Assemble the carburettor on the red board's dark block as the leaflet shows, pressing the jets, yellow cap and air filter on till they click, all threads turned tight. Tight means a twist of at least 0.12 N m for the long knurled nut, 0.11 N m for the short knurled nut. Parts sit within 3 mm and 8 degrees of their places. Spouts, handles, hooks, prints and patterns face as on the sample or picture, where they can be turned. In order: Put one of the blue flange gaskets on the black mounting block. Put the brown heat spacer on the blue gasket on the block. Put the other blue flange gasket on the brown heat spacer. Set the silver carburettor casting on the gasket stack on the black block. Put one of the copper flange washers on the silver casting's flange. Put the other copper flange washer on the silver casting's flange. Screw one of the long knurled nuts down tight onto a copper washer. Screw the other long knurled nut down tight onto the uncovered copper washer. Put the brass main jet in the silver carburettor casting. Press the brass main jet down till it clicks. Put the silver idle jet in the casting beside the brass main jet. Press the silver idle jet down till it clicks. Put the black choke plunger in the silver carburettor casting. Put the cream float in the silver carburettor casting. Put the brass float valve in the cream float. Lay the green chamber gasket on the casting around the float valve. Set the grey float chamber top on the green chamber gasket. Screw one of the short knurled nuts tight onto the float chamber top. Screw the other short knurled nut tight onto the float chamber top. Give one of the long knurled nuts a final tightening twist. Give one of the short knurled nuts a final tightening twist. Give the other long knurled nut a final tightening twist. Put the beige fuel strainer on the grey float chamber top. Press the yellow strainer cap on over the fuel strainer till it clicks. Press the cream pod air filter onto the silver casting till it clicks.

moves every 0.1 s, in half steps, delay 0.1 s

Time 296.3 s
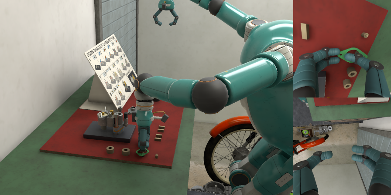C523 R528576699500600500402500518042t500470629i512529630m488529630e594546678 L499647486499598480497480402009t500514629i512487630m488487630e541575438

hold
L500502500
hold
hold
hold
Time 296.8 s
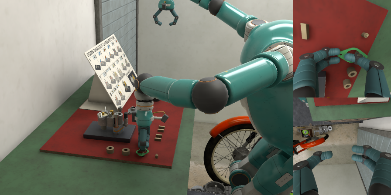C523 R528576699500600500402500518042t500470629i512529630m488529630e595546678 L499647486499598480497480402008t500514629i512488630m488488631e541575438

Lm500501499
Lt500497498
Lm500502499
hold
Li500502499
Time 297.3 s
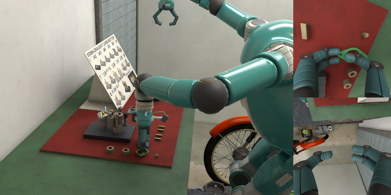C523 R528576699500600500402500518042t500470629i512529630m488529630e594546678 L499647486499598480497480402008t500514629i512488630m488488630e541575438

L500500500
L500492500
L500482500t500498499m500501499
L500470500
L500466500
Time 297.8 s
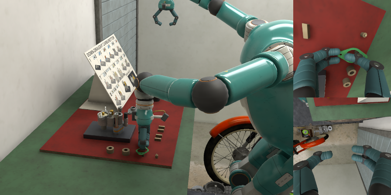C523 R528576699500600500402500518042t500470629i512529630m488529630e594546678 L499645486499598480497479402008t500514629i512488630m488488630e542574438

L500464500i500501500
L500468500m500501500
L500482500
L500496500
hold
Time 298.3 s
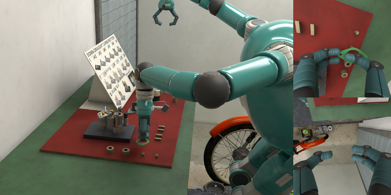C523 R528576699500600500402500518042t500470629i512529630m488529630e594546678 L499637486498598480497480402008t500513629i512488631m488488630e542570437

hold
hold
L496488517502500500500
L492474535506500501500
L488460556510502501500
L484450570512502503500
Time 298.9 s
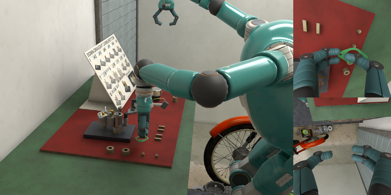C523 R528576699500600500402500518042t500470629i512529630m488529630e595546678 L498634490498598482497482402008t500513629i512488631m488488631e540570439

L476446577514502502500
L464448578514502502500
L443458571512502503500
L424468559510500501500
L411478548508500501500i500502498
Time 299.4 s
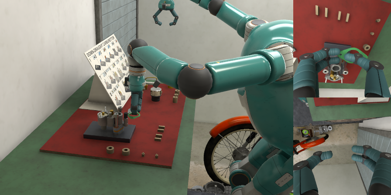C523 R528576699500600500402500518042t500470629i512529630m488529630e594546678 L489621510496600494495494400008t500513629i512488631m488488631e532569451

L406486540506502501500
L409492534504502502500m500502499
L419496529504500504500t500498499
L448512518t500497499i500502500
L477526507
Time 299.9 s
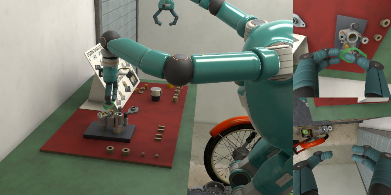C523 R528576699500600500402500518042t500470629i512529630m488529630e595546678 L465617521496600500495500400008t500513629i512488630m488489630e524568473

L494522499t500498499
L498508498
Li500502499
hold
hold
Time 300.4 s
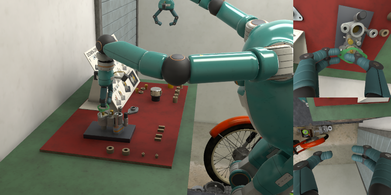C523 R528576699500600500402500518042t500470629i512529630m488529630e595546678 L462621522495600500495500400007t500513629i512488631m488489630e523570476

hold
L500502500500502496500
L500504500499504492500
L498506500497504490500
L498508500497504492500
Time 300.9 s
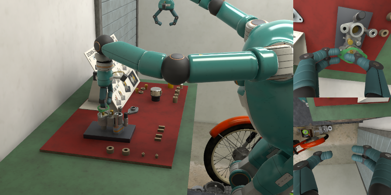C523 R528576699500600500402500518042t500470629i512529630m488529630e594546678 L462621522499600500493500400007t500513629i512488630m488489630e523570477

L500508500498502496500
L500510500
L500510498
L500510498
L500498500
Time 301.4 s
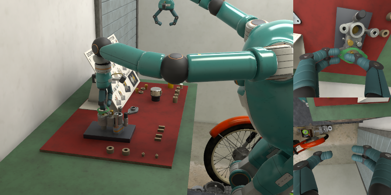C523 R528576699500600500402500518042t500470629i512529630m488529630e594546678 L462624521501600498492499400007t500513629i512488630m488489630e523570480

hold
hold
hold
hold
hold
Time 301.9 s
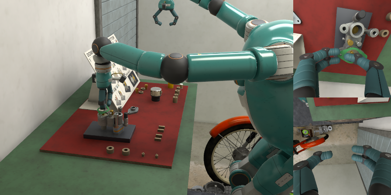C523 R528576699500600500402500518042t500470629i512529630m488529630e594546678 L462623521501600498492498400007t500513629i512488630m488489630e523570480

L500502500
L500506500
L500508498
L498510498
L498508500
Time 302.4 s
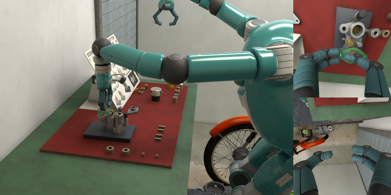C523 R528576699500600500402500518042t500470629i512529630m488529630e594546678 L462624521501600498492498400007t500513629i512488630m488489630e523571480

L500506500
hold
hold
hold
hold
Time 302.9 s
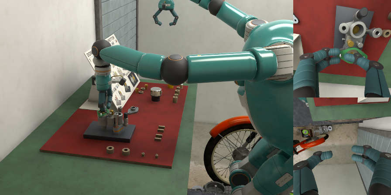C523 R528576699500600500402500518042t500470629i512529630m488529630e594546678 L462625521501600498492498400006t500512629i512488630m488489630e523571480

Lt500499500i500501500m500499500
Lt500503500i500497500m500496500
Lt500507501i500494501m500493501
Li500493500m500493500
Lt500505500
hold
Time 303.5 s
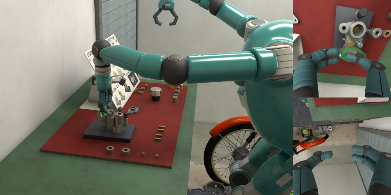C523 R528576699500600500402500518042t500470629i512529630m488529630e594546678 L462625521501600498492498400016t500517630i512484631m488484631e523571480

Li500499500m500499500
hold
hold
hold
L500482500
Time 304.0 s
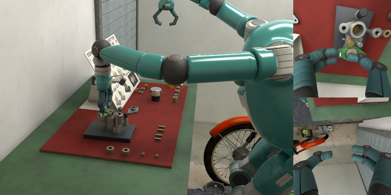C523 R528576699500600500402500518042t500470629i512529630m488529630e594546678 L462625521501600498492498400021t500520629i512481630m488481630e523571480

L504464502502506498500
L513454505502522500500
L521460508500540502500
L529468511500554502500
L531478511502558500500
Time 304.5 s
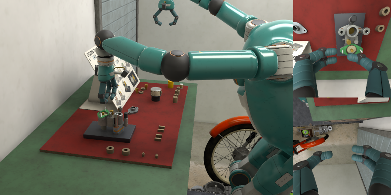C523 R528576699500600500402500518042t500470629i512529630m488529630e594546678 L465616523501600499471499404021t500520629i512481630m488481630e523567478

L531484509502556500500
L527488509502552500500
L521490508502540500500
L515494504500526500500
L506496503500514500500
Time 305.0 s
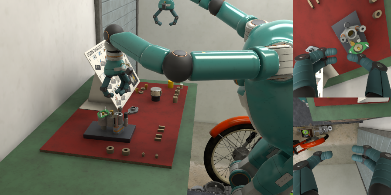C523 R528576699500600500402500518042t500470629i512529630m488529630e594546678 L472612525500600500432500427021t500520629i512481630m488481630e524566473

L502500502
L500500500
hold
Lt500501501
Lt500506507i500494507m500493507
Lt500522516i500477516m500477516
Lt500538517i500457517m500457517
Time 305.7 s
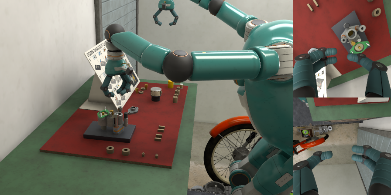C523 R528576699500600500402500518042t500470629i512529630m488529630e594546678 L473612525500600500429500430023t500521631i512480632m488480631e524566472

Lt500546510i500452509m500452509
Lt500535502
Lt500521498
Lm500494499
Lt500503499
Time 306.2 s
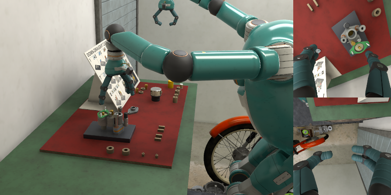C523 R528576699500600500402500518042t500470629i512529630m488529630e594546678 L473612525500600500429500430126t500572647i512428647m488428647e524566472

Li500499500
B501496500
B504490500
B507483501
B509476501
B511471501
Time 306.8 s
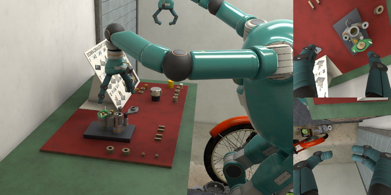C523 R527576702499600500402499518042t500470629i512529630m488529630e594546682 L472612529500600500429500430126t500575646i512426647m488426647e523566476

B512468501
B513467501
B513467501
B512469501
B511472501
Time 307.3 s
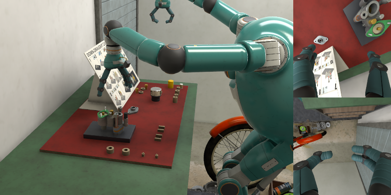C523 R523576721500600500402500518042t500470629i512529630m488529630e590546700 L469612547500600500429500429126t500575646i512426647m488426647e520566494

B509477500
B506483500
B504490500
hold
hold
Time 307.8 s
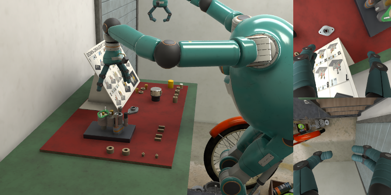C523 R521576733500600500402500518042t500470629i512529630m488529630e588546712 L467612559500600500429500429126t500575646i512426647m488426647e518566506

hold
hold
hold
hold
hold
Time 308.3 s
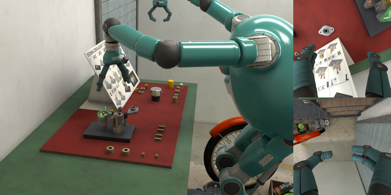C523 R521576732500600500402500518042t500470629i512529630m488529630e588546711 L467612558500600500429500429126t500575646i512426647m488426647e518566506

L504502500500504500500t500498500i500502500m500502500
L508504501500508500500t500490500i500510500m500510500
L510506501500510500500t500488500i500511500m500512500
L514506501500512500500t500489499i500511499m500511499
L518508500500516500500t500492499i500510499m500510499
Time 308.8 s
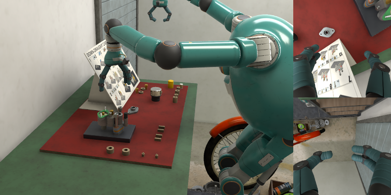C523 R521576732500600500402500518042t500470629i512529630m488529630e588546711 L469613558500600500425500434111t500565646i512436647m488436647e519566505

L520510500500520500500t500494500i500511500m500511500
L524514502500524500500t500494500i500512500m500512500
L526514503500526500500t500494500i500512500m500512500
L526514501500526500500t500493500i500512500m500512500
L528514501500528500500t500493500i500512500m500512500
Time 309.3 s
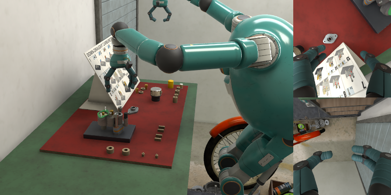C523 R521576732500600500402500518042t500470629i512529630m488529630e588546711 L475616559500600500413500451085t500555646i512452647m488453647e520568501

L528514503500528500500t500492500i500512500m500512500
L528514503500528500500t500491500i500512500m500512500
L524516502500528498500t500491500i500512500m500512500
L520516502500528498500t500491500i500512500m500512500
L519516504500528500500t500490500i500510500m500506500
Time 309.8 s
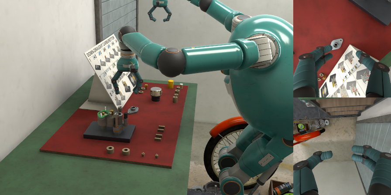C523 R521576732500600500402500518042t500470629i512529630m488529630e588546711 L482620559500600500403500476056t500543646i512469647m488469647e521570497

L517516506500528500500t500488500i500505500m500505500
L513514507500528500500t500488500i500503500m500504500
L509514507500528500500t500488500i500502500
L507514507500528500500t500493498i500507498m500507498
L507516507500528500500t500497500i500501500m500501500
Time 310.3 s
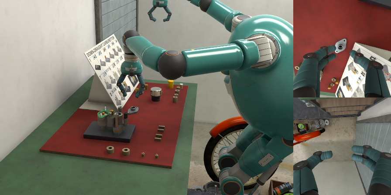C523 R521576732500600500402500518042t500470629i512529630m488529630e588546711 L486624561500600500400500502032t500527646i512477647m488477647e521572496

L503514508500528500500t500494498i500504499m500504499
L501514508500528500500t500486496i500509497m500509497
L501516508500528500500t500499500i500501500m500501500
L501516508500528500500t500503502i500496501m500496501
L499514508502528500500
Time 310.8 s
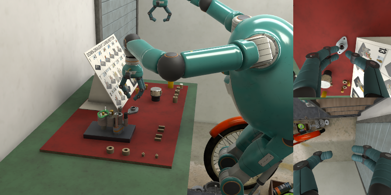C523 R521576732500600500402500518042t500470629i512529630m488529630e588546711 L487629563500600499404500529017t500518643i512484645m488484645e521574498

L499514508502528500500
L501516506500524500500
L501516506500520500500
L500518504500512502500
L500518502500506502500
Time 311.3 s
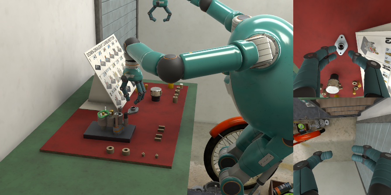C523 R521576732500600500402500518042t500470629i512529630m488529630e588546711 L487633565500600500413500549028t500523646i512478646m488478646e521576499

L500516500
L500512500
hold
L500502500
hold
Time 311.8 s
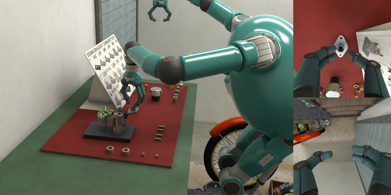C523 R521576732500600500402500518042t500470629i512529630m488529630e588546711 L487636565500600500414500551028t500523646i512478646m488478646e521578499

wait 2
L500510498
L500522496498500500500
L500526498
L500520500
L500510500
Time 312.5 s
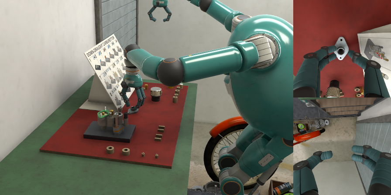C523 R521576732500600500402500518042t500470629i512529630m488529630e588546711 L487640565500600499414500551028t500523646i512478646m488478646e521580499

L500504500
hold
hold
Lt500495499i500503500m500503500
Lt500494499i500504500m500504500
Lt500495500i500504500
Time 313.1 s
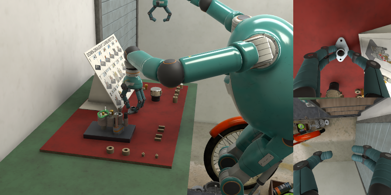C523 R521576732500600500402500518042t500470629i512529630m488529630e588546711 L487641565500600499414500551025t500521645i512479646m488479646e521580500

Lt500496500i500504500m500504500
Lt500496500i500504500m500504500
Lt500496500i500504500m500504500
Lt500501500i500499500m500504500
Lt500498499i500502499m500501499
Lt500495498i500504499m500503499
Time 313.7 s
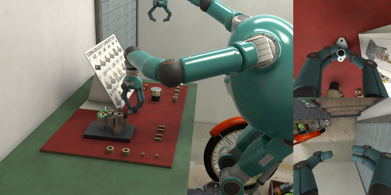C523 R521576732500600500402500518042t500470629i512529630m488529630e588546711 L487641565500600499414500551016t500516646i512483647m488484647e521580499

Lt500492497i500506498m500504498
Lt500494498i500504499m500503499
Li500504499m500504499
hold
Lt500494498i500505499
hold
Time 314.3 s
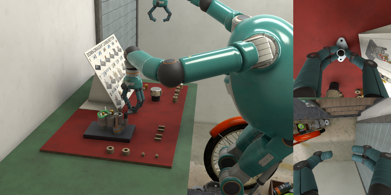C523 R521576732500600500402500518042t500470629i512529630m488529630e588546711 L487641565500600499414500551014t500516645i512483646m488484646e521580499

L500496500i500505498
L500480500m500505498
L500458500
L500432500t500493498
L500412498
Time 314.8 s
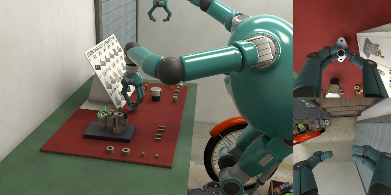C523 R521576732500600500402500518042t500470629i512529630m488529630e588546711 L487635565500600499414500551014t500515645i512484646m488485646e521578499

L497402492500498498500
L490404483500496498500i500506498
L476426458500490500500t500492497i500507498
L461452432500484500500
L453476416500482500500m500505498
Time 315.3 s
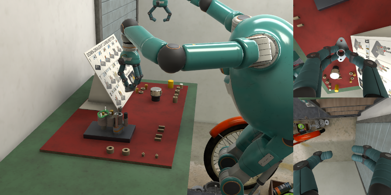C523 R521576732500600500402500518042t500470629i512529630m488529630e588546711 L483612558500600499411500546013t500515645i512484646m488484646e521567497

L451492413500482500500
L451500411498480500500
L451500411498480500500
L450502409500480500500
L450502409500480502500
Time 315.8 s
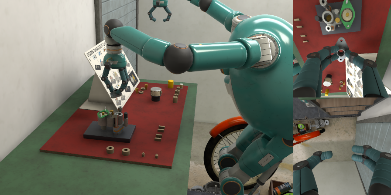C523 R521576732500600500402500518042t500470629i512529630m488529630e588546711 L470610534500600499404501529013t500515645i512484646m488485646e525564488

L453504416500482502500
L460506428500484502500
L475518456498490500500
L490526483498496500500
L498520498
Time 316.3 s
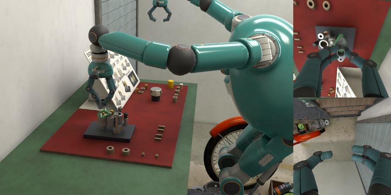C523 R521576732500600500402500518042t500470629i512529630m488529630e588546711 L460613516500600500401500516013t500515645i512484646m488485646e527564485

hold
hold
L500500500
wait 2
L502502500
L504504500498500500500
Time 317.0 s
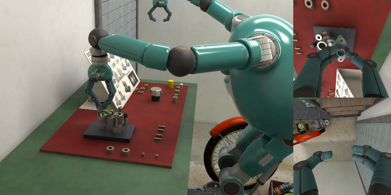C523 R521576732500600500402500518042t500470629i512529630m488529630e588546711 L460614516500600499401500516013t500515645i512484646m488485646e527565484

L504504500496502502500
L504504500494502503500
L504506500
L502510500
L500512500
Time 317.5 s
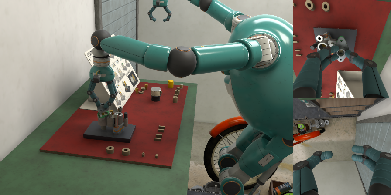C523 R521576732500600500402500518042t500470629i512529630m488529630e588546711 L461616516498600496401499517013t500515645i512484646m488485646e527566484

L500510500
L500510500
L500510500
L500512500
L500512500
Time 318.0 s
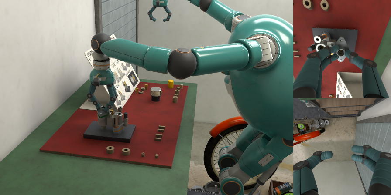C523 R521576732500600500402500518042t500470629i512529630m488529630e588546711 L461619515498600496401499517013t500515645i512484646m488485646e527567483

L500508500
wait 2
L500502500t500496499i500504499m500502500
Lt500499500i500501500m500501500
Lt500501500i500499500m500499500
Lt500502500i500497500m500498500
Lt500502500m500497500
hold
Lt500502500i500498500m500498500
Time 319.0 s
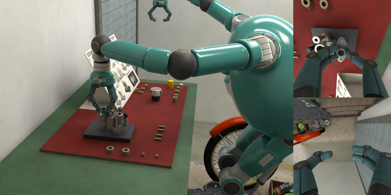C523 R521576732500600500402500518042t500470629i512529630m488529630e588546711 L461620516498600496401499517017t500517645i512482646m488483646e527568483

Li500498500
Li500497500
Lm500498500
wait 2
Lm500498500
L500490502t500501500i500500501m500499502
L502470504i500501501m500499502
L508462523500502500500m500500501
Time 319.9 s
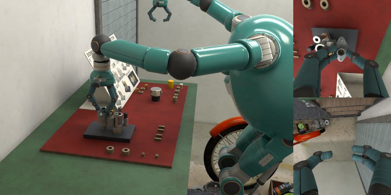C523 R521576732500600500402500518042t500470629i512529630m488529630e588546711 L461619516499600496401499517022t500519645i512479646m488480646e527567483

L520474554500506500500t500501500
L528492582500508500500
L532506595500510500500e485500528
L534514599502510498500
L534514599502510498500
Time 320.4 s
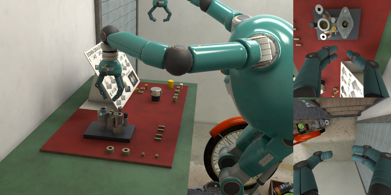C523 R521576732500600500402500518042t500470629i512529630m488529630e588546711 L467615534498600496403499523022t500520645i512481647m488481647e525566488

L534514597502510500500
L534516599502510500500
L534516599502508500500
L534514599502508500500
L534514597500510498500
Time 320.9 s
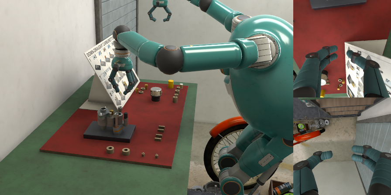C523 R521576732500600500402500518042t500470629i512529630m488529630e588546711 L477620561498600498405499531022t500520645i512481647m488481647e520569500

L536516597500510498500
L534516597502510500500
L534514599502510500500
L534516597502508500500
L534516599502510500500
